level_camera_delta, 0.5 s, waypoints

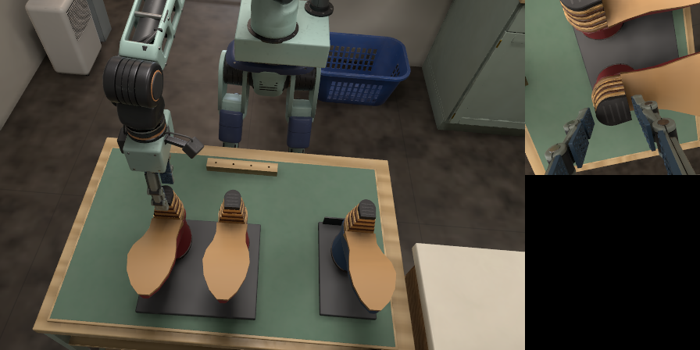R -166 677 438, 0 100 0, -4 0 -100, 53. Base. Camera 932, 4 82 58, 100 -5 0

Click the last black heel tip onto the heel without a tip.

R511438527500500500539 B500500500
